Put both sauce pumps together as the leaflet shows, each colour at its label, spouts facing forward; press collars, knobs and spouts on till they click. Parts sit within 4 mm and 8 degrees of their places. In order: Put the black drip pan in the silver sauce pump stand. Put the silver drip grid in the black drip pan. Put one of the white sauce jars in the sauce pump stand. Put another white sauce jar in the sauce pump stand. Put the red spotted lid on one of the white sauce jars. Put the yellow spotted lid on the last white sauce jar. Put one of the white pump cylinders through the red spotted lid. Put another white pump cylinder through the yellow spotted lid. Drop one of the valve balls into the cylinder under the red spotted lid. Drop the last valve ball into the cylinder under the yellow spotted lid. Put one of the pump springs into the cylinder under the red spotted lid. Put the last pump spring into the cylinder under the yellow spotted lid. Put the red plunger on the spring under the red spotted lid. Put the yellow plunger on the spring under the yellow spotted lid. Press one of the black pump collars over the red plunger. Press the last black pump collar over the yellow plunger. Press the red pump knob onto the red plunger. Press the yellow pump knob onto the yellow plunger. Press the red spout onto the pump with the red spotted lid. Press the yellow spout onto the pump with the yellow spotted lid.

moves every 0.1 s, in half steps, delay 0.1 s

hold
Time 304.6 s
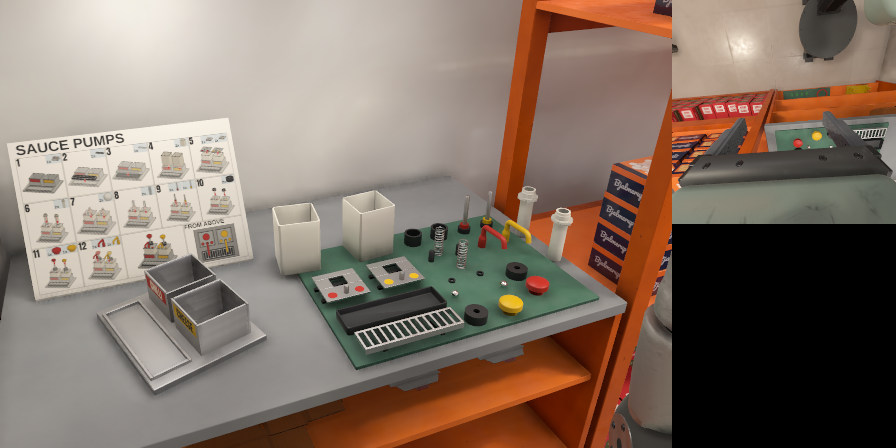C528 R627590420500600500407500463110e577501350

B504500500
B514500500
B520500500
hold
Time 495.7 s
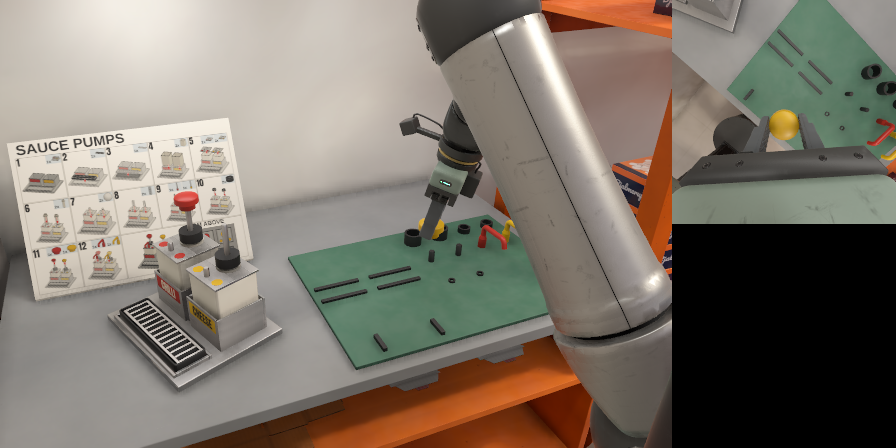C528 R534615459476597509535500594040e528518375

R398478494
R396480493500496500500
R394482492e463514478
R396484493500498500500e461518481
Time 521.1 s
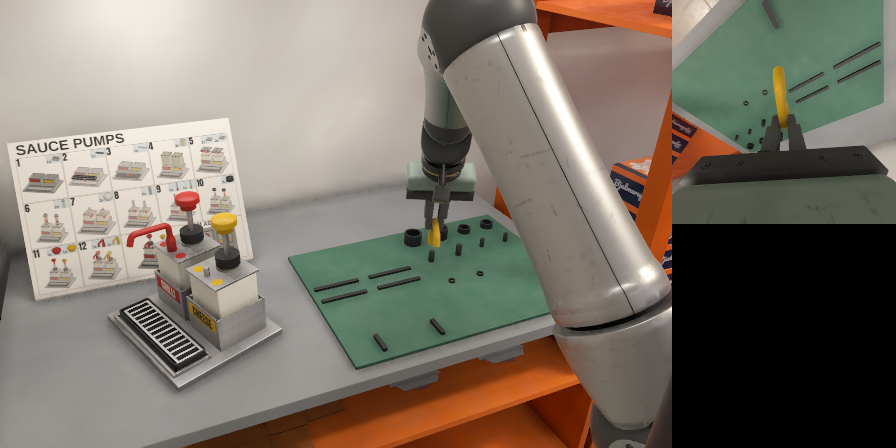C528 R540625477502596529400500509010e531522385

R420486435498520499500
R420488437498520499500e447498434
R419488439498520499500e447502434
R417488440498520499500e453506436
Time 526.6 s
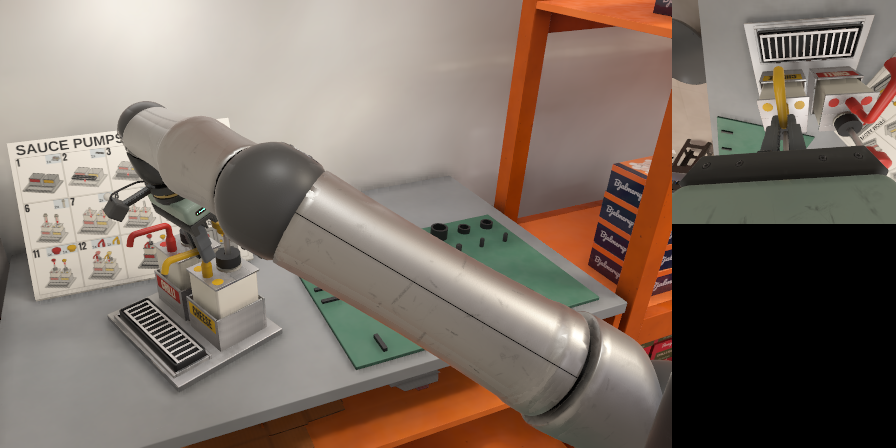C528 R447620445519597518429500571010e486553360

hold
hold
hold
R501498498
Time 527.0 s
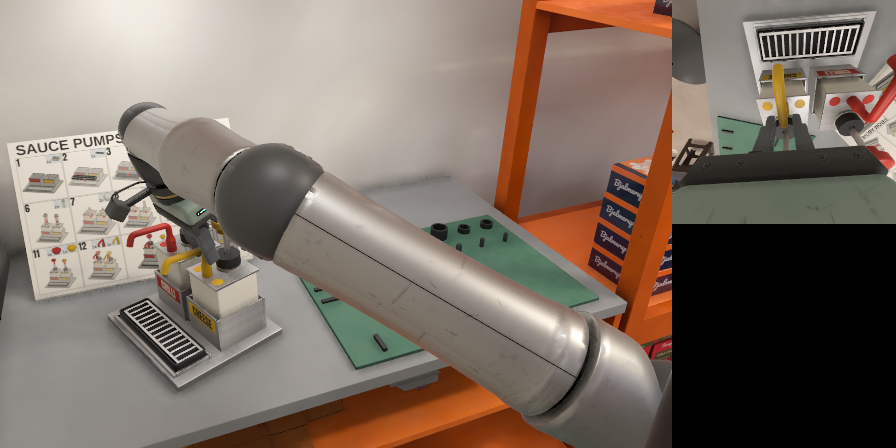C528 R447621446520596518430501571024e486553360

R500486500e499500496
R500470500
R500446500
R500422500
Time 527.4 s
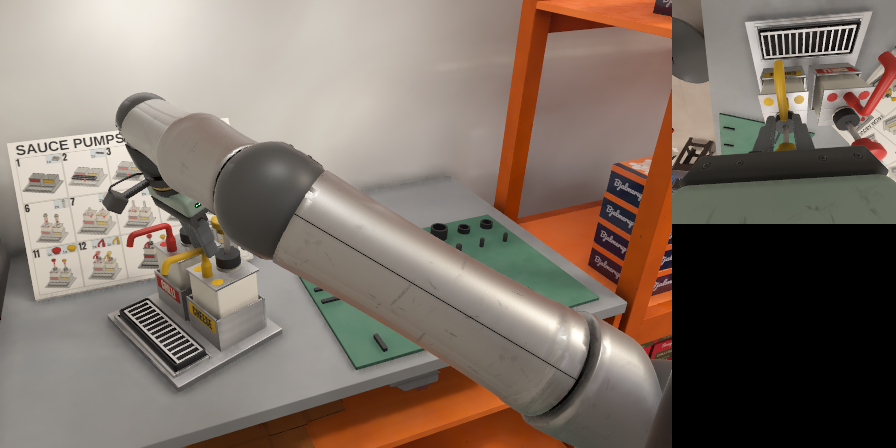C528 R447616446520596518430501571024e486553360

R505408503
R509404506500500500506
R519404513
R532412521
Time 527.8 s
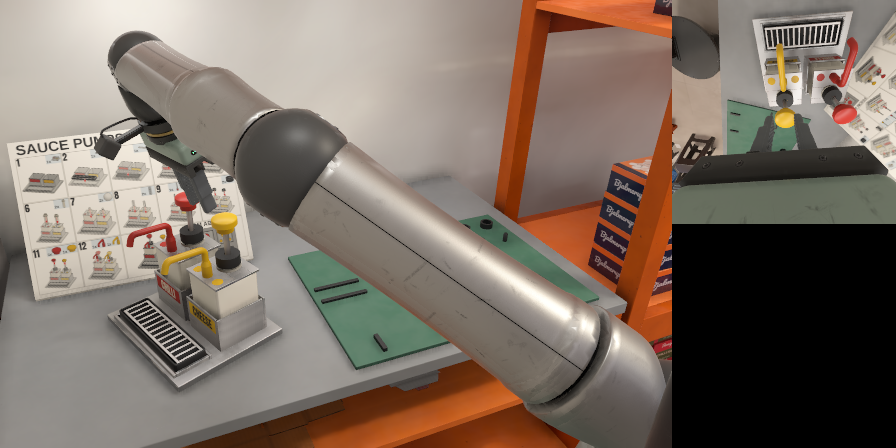C528 R449595447519596518430501571030e490546363

R548438531
R562464539e521480516
R572496548e516484510
R575522551e514488510
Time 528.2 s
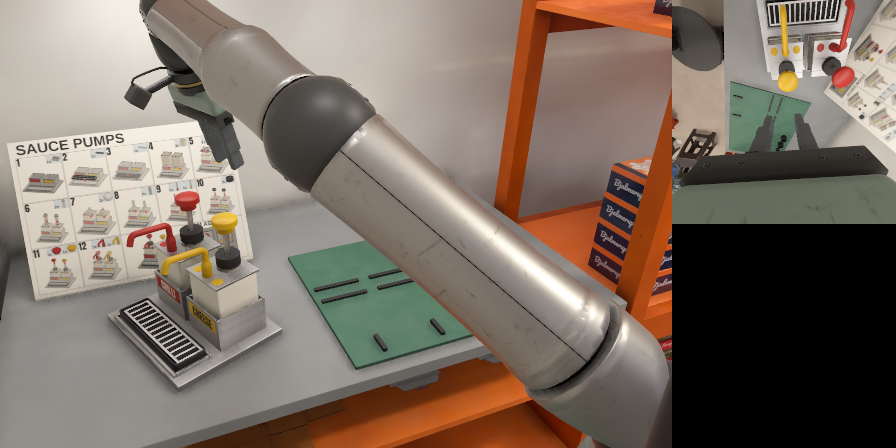C528 R460583454519596518430501571030e496541368

R575538551e511492511
R574544549500500500540e510496515
R569544545500500500540e510500517
R563540542500500500540
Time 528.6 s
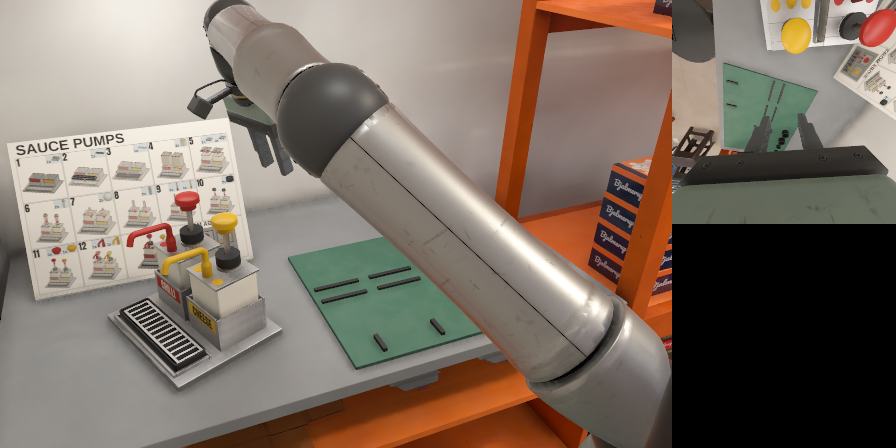C528 R477592466519596518430501571054e499539371

R548526531500500500540
R530510518500500500532
R512502507
hold
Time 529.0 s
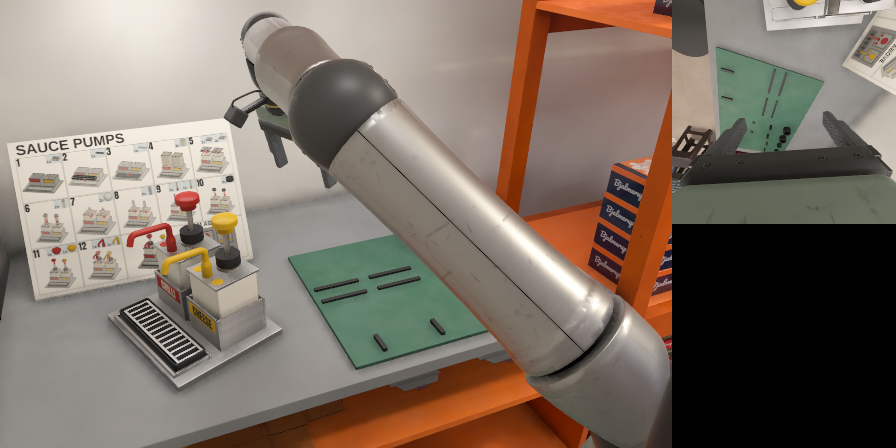C528 R486596472519597518430501571110e501539374

hold
R500500500
hold
hold
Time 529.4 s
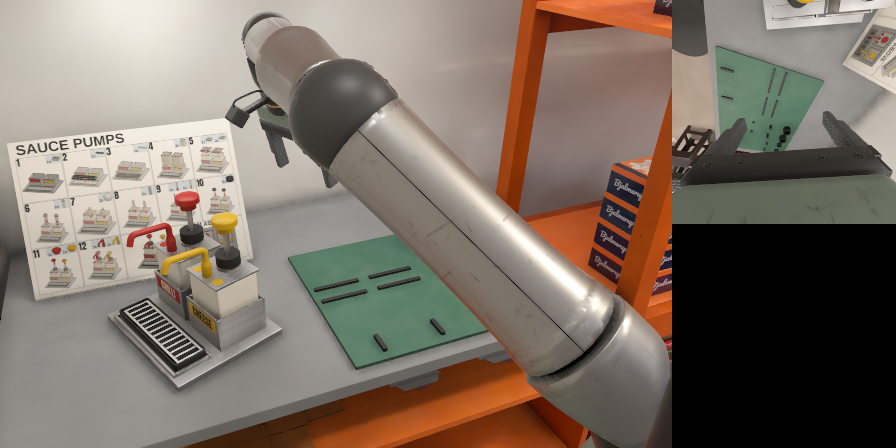C528 R486596472519597518430501571110e501539375

hold
hold
hold
hold
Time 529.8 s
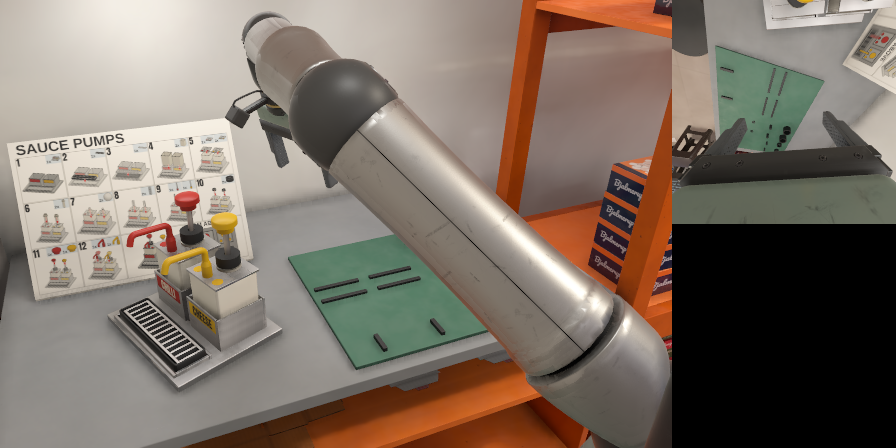C528 R487596472519597518430501571110e501539375

done
